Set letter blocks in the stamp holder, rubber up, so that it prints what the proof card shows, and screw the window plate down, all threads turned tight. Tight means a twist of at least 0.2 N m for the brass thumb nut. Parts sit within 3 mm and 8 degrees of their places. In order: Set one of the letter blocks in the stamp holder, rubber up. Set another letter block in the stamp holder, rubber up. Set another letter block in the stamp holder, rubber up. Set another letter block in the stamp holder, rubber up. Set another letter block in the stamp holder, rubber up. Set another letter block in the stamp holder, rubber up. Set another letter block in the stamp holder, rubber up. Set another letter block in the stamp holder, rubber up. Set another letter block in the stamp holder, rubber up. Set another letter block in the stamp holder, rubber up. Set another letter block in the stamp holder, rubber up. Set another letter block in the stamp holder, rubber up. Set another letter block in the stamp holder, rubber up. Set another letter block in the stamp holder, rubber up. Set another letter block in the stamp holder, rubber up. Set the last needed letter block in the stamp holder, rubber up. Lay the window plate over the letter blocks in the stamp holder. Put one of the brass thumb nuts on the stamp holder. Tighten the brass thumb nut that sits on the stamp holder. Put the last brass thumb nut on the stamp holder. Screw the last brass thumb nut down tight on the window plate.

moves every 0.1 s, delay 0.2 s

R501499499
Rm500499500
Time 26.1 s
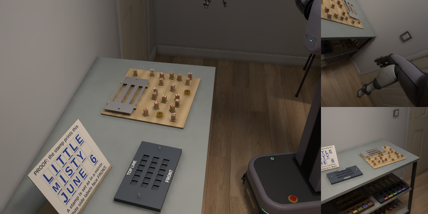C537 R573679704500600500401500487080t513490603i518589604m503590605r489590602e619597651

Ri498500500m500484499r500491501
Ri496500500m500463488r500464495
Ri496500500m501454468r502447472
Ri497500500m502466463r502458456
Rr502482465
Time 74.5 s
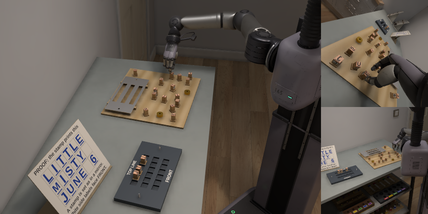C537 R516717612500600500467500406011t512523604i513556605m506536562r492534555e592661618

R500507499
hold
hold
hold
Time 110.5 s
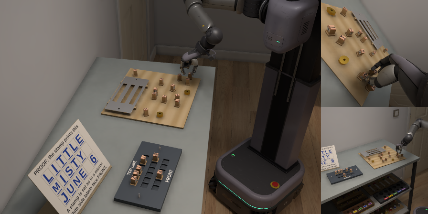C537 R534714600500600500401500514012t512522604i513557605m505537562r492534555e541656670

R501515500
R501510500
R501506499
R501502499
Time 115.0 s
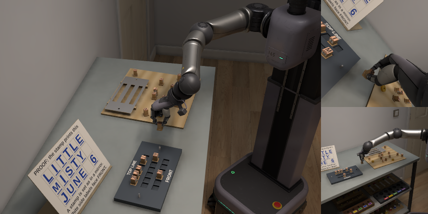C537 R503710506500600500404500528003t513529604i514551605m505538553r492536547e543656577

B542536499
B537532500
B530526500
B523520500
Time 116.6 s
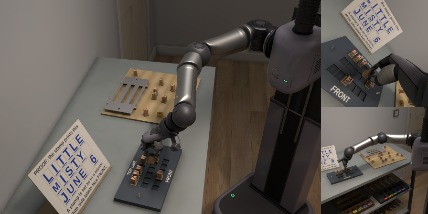C537 R497710470500600500404500529003t513529604i514551605m505538553r492537546e536656537

R500511501
R500513500
R501513500
R502510500
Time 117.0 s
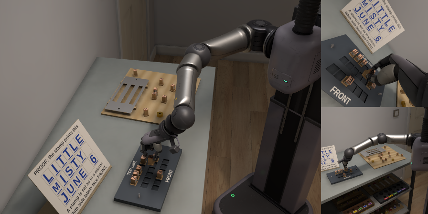C537 R496714470500600500404500529003t513529604i514551605m505538553r492537546e536658537

R501507500
R501504500
hold
hold
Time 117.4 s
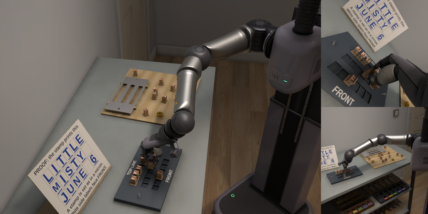C537 R496717470500600500404500529003t513529604i514551605m505538553r492537546e537659536

hold
hold
hold
R501498501
R502498502
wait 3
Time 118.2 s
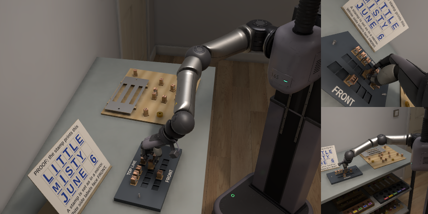C537 R496717470500600500404500529003t513529604i514551605m505538553r492537546e536659537

hold
R502501499501501502500
R502503498502501503500
R502506498
R501506500501501501500
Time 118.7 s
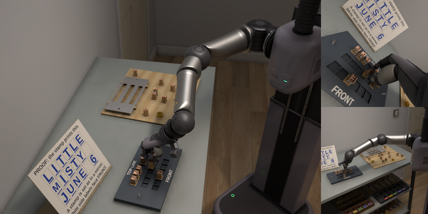C537 R497717470499600501404499529003t513529604i514551605m505538553r492537546e537660536

R501507500
R501506500
R502505500
hold
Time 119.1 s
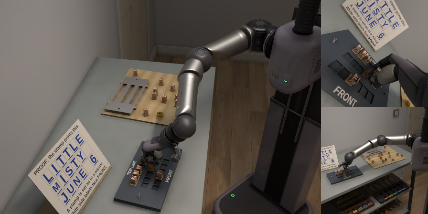C537 R497720470498600502405497530003t513529604i514551605m505538553r492537546e538661535

hold
Rt503512496
hold
R501500500
hold
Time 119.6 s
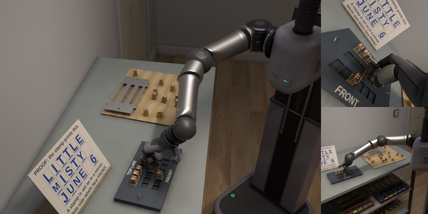C537 R497721470498600502405497530003t514529604i514551605m505538553r492537546e538661535

Rt502509497i501491497
Rt500503499i500497499
Rt500499500i500501500
Rt500498500i500502500
Rt500498500i500502500
Rt500498500
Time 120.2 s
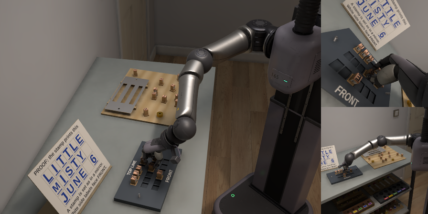C537 R497721470498600502405497530006t513527604i513553605m505538553r492537546e538661535

R501497500
R501487501t500497500m500499504r500499504
R501477504i500501500m500500505r500497505e494492507
R501474522500501500500i499501500m500499506r500498506
R503478542500502500500t499499500m500500503r500499505
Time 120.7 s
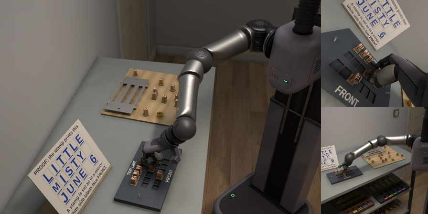C537 R497719470498600502405497530009t513524604i513555605m505537555r492536549e537660536

R506486559m500500502
R511493567499502499500m500500502r500500502e476492568
R516497570499502499500
R520499569m500500502r500500501
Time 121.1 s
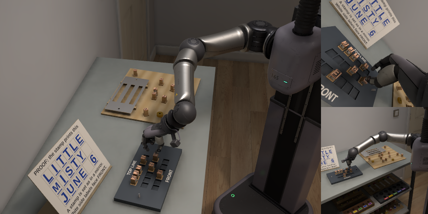C537 R497713482498600502405497531010t513523604i513556605m505537559r492534554e531656548

R524500568500502499500
R527500567m500500502e501501566
R529500566m500500501
R529500564500501499500
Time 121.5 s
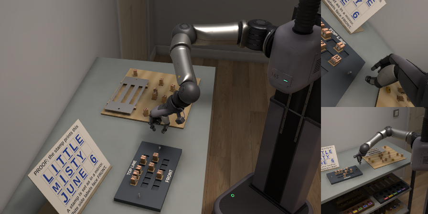C537 R503712506498600500406498533010t512523604i513556605m505537561r492534555e526654573

R528500557
R525500548
R520500536
R514500525
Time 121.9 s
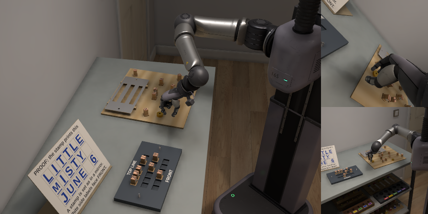C537 R513712529499600499406499534010t512523604i513556605m505537562r492534555e529654595

R508500513
hold
R501499500500500499500
hold
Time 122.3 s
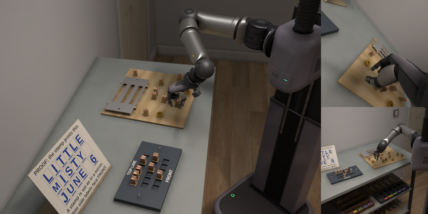C537 R519712540499600500406499534010t512523604i513556605m505537562r492534555e534655606

hold
B499499500
B493493500
B482483500
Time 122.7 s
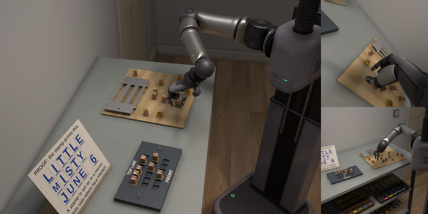C537 R519712540500600500406500534010t512523604i513556605m505537562r492534555e534655606

B473474500
B469471500
B472474500
B482483500
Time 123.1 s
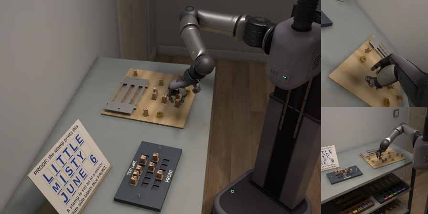C537 R520712552500600500406500534010t512523604i513556605m505537562r492534555e535655621

hold
hold
hold
hold
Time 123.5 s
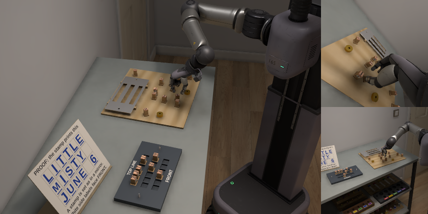C537 R521712562500600499406500534010t512523604i513556605m505537562r492534555e536655627

hold
hold
hold
hold
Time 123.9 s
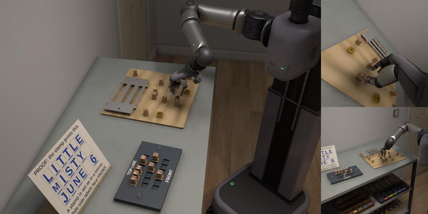C537 R521712560500600500406500534010t512523604i513556605m505537562r492534555e536655626

R501501499
R501504500
R502509500
R502514499
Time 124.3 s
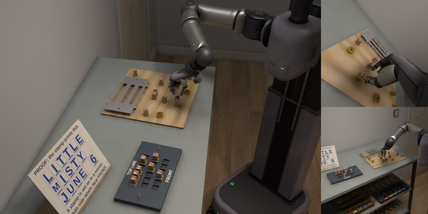C537 R521712560500600500406500534010t512523604i513556605m505537562r492534555e536655626

R501517499
R501519499
R501515499
R501511500
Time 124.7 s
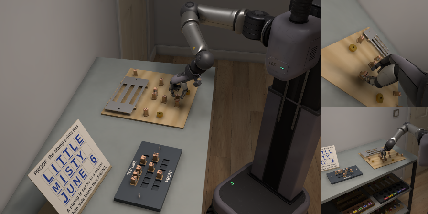C537 R521717560500600500406500534010t512523604i513556605m505537562r492534555e535656626

hold
hold
R501500499
hold
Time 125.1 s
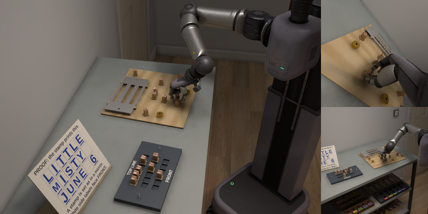C537 R521721560500600500406500534010t512523604i513556605m505537562r492534555e535657625

hold
hold
hold
R500499499
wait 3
R501500499t500503500i500497500
Ri500496500
Rt500503500
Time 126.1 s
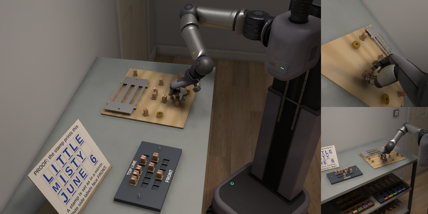C537 R521721560500600500406500534010t512523604i513556605m505537562r492534555e535657624

Rt500503500i500496500
Ri500496500
Rt500499500i500499500
Rt501505499i501495498m500500499r500500499
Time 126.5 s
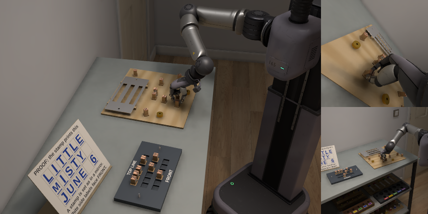C537 R521722560500600500406500534005t513526604i513552606m505537562r492534555e535657624

Rt501511497i502490496m500500497r500500497
R500497499t501514496i502488496
R501487499m500500497r500500498
R500476497i502488496m500500497r500500498
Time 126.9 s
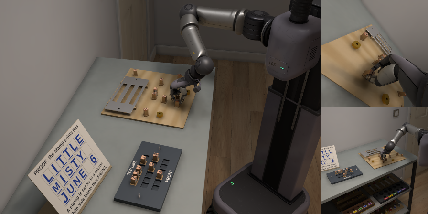C537 R521722560500600500406500534004t513527604i513550605m505537560r492534554e535657624

R493469484t502513496r500500498
R485470468m500500497r500500498
R477479450e483493455
R473490440m500500498r500500498
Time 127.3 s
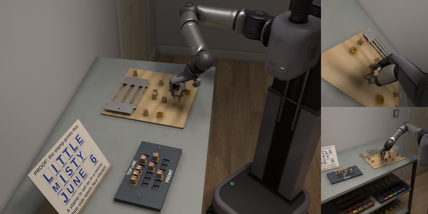C537 R519712555500600499406500534003t513528604i514550605m505537557r492534551e533654621

R473497435501499500500m500500498
R474500433
R476500432500498501500m500501498r500501498
R478499431e503502434
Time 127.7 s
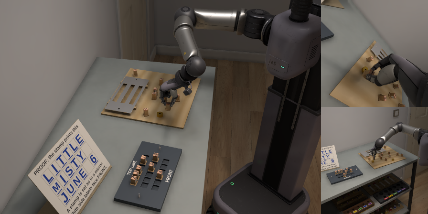C537 R509710533501600501406500534003t513528604i514550605m505537554r492534549e528652599

R482499430499498501500e508507435
R486499431499497501500
R492499437r499501499
R496500446500497501500
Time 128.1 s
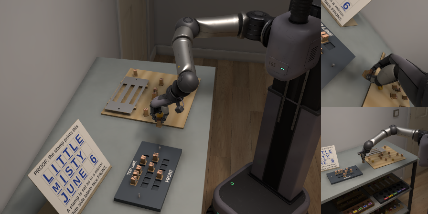C537 R502710511500600501405500532004t513528604i514550605m505538553r492535547e529653581

R499500459
R501500471499498501500
R501499484
hold
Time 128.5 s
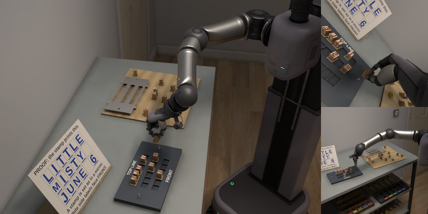C537 R500710492500600501404500529004t513528604i514550605m505538553r491536546e537655559

hold
hold
hold
hold
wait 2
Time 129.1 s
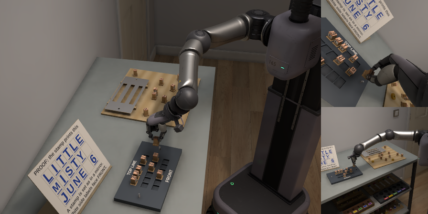C537 R500710490500600500404500529004t513528604i514550605m505538553r491536546e538655558

R502499501
Rt503513496
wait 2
B501501500
B507507500
B518516500
